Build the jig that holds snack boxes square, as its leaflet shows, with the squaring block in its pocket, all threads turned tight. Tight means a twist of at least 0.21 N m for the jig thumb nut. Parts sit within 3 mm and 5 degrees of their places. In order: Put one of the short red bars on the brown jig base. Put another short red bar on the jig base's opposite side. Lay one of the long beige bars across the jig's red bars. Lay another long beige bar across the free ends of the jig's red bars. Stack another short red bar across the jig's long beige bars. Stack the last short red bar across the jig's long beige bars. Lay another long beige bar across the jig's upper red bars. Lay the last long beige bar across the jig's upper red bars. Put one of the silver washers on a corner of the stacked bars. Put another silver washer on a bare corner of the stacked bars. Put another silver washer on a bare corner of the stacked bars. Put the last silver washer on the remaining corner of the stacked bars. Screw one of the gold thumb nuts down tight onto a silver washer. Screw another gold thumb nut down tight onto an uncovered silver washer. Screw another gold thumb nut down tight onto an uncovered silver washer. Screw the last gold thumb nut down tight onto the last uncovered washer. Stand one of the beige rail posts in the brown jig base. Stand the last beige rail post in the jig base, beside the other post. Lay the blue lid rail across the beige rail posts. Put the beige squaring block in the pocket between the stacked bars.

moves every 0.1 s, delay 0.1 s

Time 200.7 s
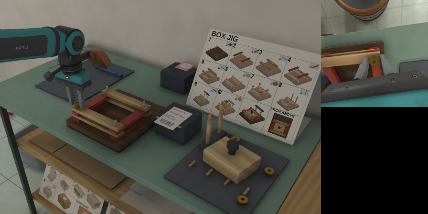C533 R427662504500600500405500532034

R499499499500432500500
R499499499500432500500
R500499499500432500500
R500499499500432501500
R500499499500431501500
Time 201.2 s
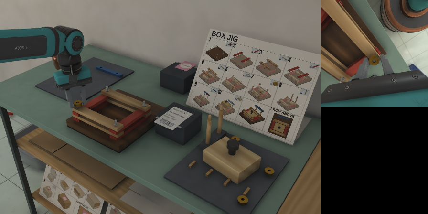C533 R427662504501600500418501443034

R500499500500431500500
R499499500500431500500
R499499500499432500500
R499499499499439500500
R500499499499450500500
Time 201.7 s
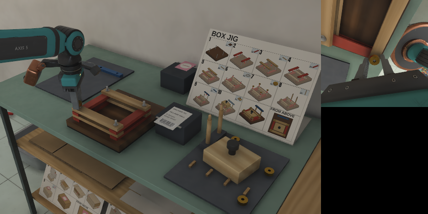C533 R427662504500600500517500401034

R500499499500467500500
hold
hold
hold
hold
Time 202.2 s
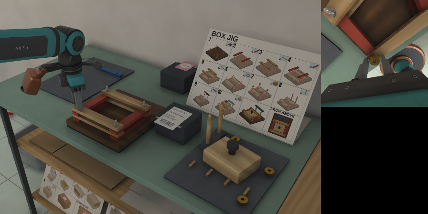C533 R427662504500600500545500410034

R500499499500500500466
hold
hold
hold
R499499499500505500500
R499499499500518500500
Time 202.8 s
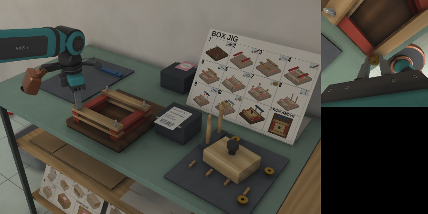C533 R427662504500600500544500410025

R499499499500533500500
R500499499500550500500
R500499499500560500500
R500499499500566500500
R500499499500568500500
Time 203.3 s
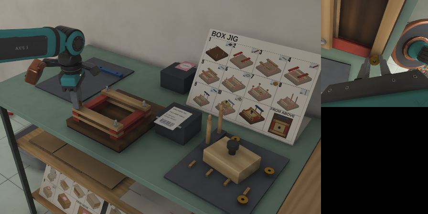C533 R427663504500600500473500404025

R499499499500569500500
R499499499500569500500
R499499499500568500500
R499499499500568500500
R499499499500568500500
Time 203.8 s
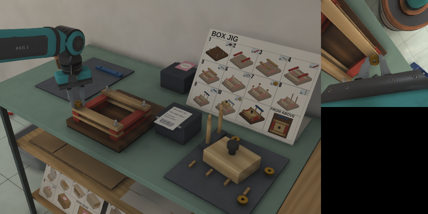C533 R427663504500600500403500475025

R499499499500569500500
R499499499500569500500
R499499499500569500500
R499499499500568500500
R499499499500568500500
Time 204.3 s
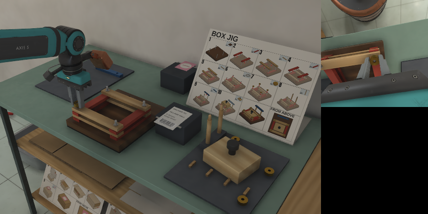C533 R427663504500600500430500571025

R499499499500568500500
R499499499500569500500
R499499499500569500500
R499499499500569500500
R499499499500568500500
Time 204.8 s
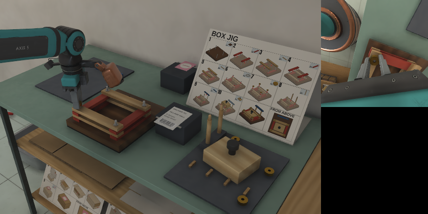C533 R427663504500600500526500597025

R499499499500568500500
R499499499500568500500
R499499499500569500500
R499499499500569500500
R499499499500565500500
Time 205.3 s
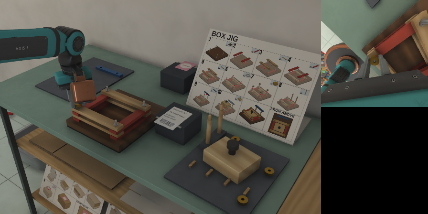C533 R427663504500600500597500526025

R499499499500556500500
R499499499500542500500
R499499499500525500500
hold
hold
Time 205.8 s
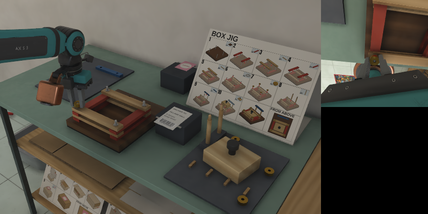C533 R427663504500600500595500469025

hold
hold
R499499499500499500510
R499499499500499500509
hold
R500499500
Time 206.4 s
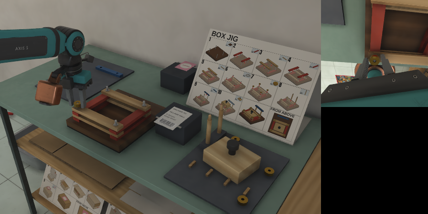C533 R427663504500600500595500469034

R500499500500495500500
R500499500500483500500
R500499499500467500500
R500499499500450500500
R499499499500439500500
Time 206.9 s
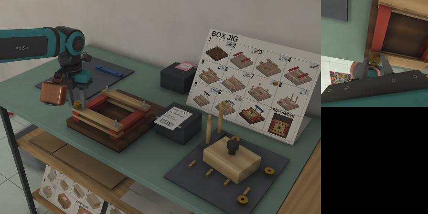C533 R427663504500600500600500493034

R499499499500433500500
R499499499500432500500
R500499499500432499500
R500499499500432499500
R499499499501431499500
